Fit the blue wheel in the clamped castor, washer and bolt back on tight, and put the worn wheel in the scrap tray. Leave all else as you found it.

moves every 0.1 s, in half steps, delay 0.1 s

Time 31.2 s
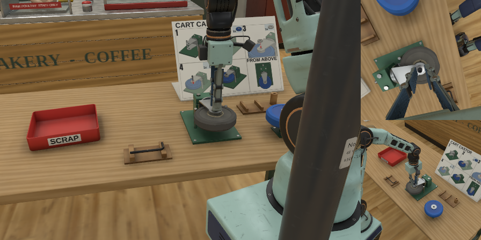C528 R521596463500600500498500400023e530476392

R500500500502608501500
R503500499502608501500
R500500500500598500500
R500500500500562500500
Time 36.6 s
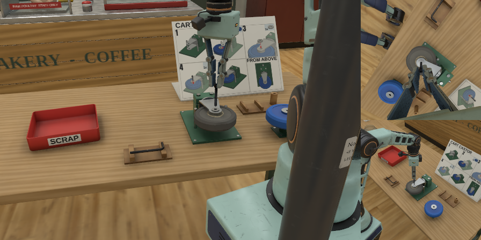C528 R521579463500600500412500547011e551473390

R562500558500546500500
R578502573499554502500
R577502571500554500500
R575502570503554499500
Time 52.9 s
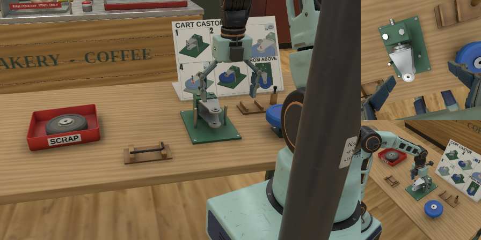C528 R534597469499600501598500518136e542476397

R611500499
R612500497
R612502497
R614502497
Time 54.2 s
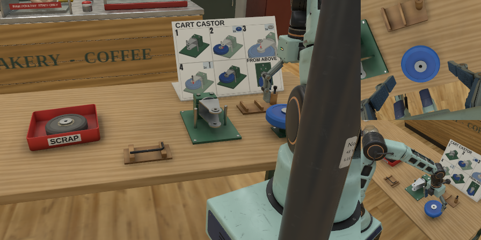C528 R576597468500600500598500517136e555477399

hold
hold
R501524503
R500550504
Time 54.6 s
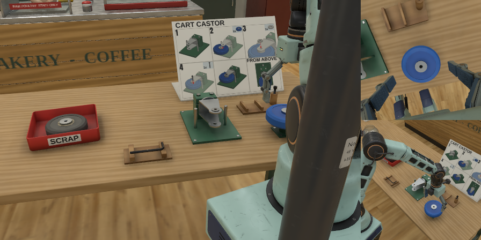C528 R576598468500600501598500517136e555477399

R500564504
R500560500
R501546498500500500500
R501532498
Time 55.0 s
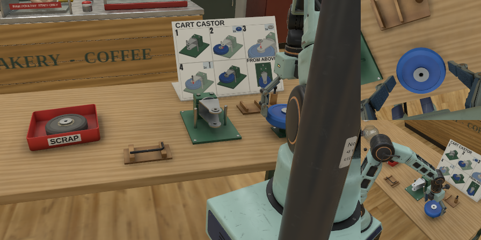C528 R576611468500600500598500517136e556481406

R500516500
R500506500
hold
R500500500500500500460
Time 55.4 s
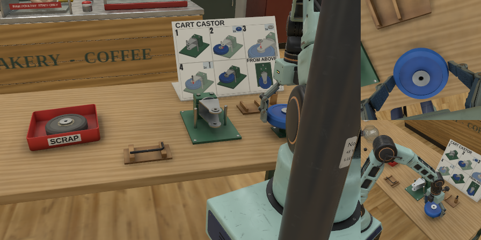C528 R576614469500600500598500517136e557483409

R500500500500500500460
R500500500500500500460
R500500500500500500460
R500500500500500500490
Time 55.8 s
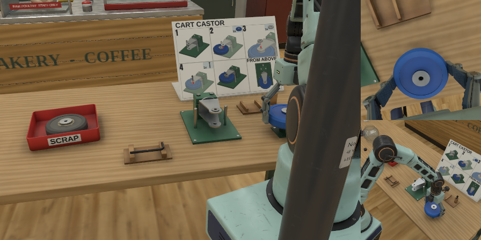C528 R576614469500600500598500517124e557483409

R500500500500500500490
R500500500500500500490
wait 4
R500484500
R500468500
R499460502
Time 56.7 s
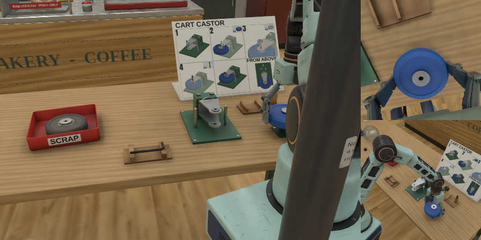C528 R576613468500600500598500517124e556483408

R500460500
R500474500
hold
hold
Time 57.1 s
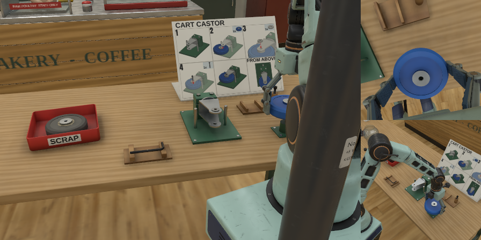C528 R576606468500600500598500517124e556480404

R471502466
R441506432
R426506417
R427506420
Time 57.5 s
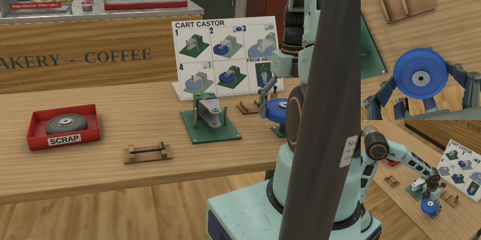C528 R570607462500600500598499517124e553477399

R423508431499500502500
R414508441501500503500
R406508455503500503500
R401508463504500502500
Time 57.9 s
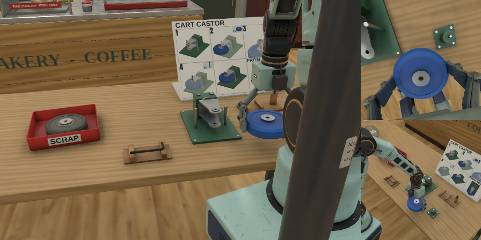C528 R553609447500600502599499517124e548472389

R398508469506500502500
R402506476506500502500
R423504503
R450502531501498503500
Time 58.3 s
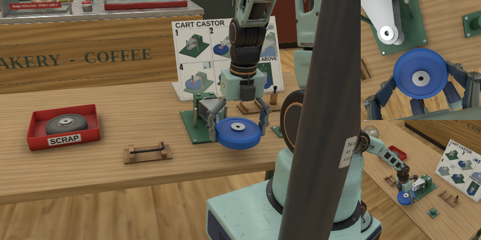C528 R531611440500600506599499517124e542471384

R473500545
R487498542502500501500
R492498540
R495498537
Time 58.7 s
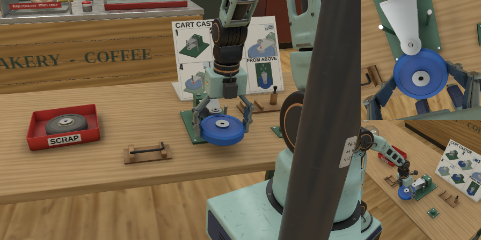C528 R523612447499600506598500517124e538474390

R497498523
R499496508
hold
hold
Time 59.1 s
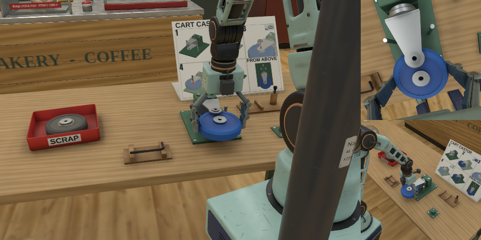C528 R522612453499600507598500517124e537475393

R500498504
R499496508
R499496508498500499500
R500498506
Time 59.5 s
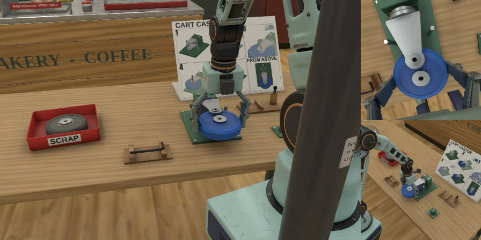C528 R522612453499600507598500517124e537475393

R500500504
R498502504
R498500506498500499500
R498498510496500498500
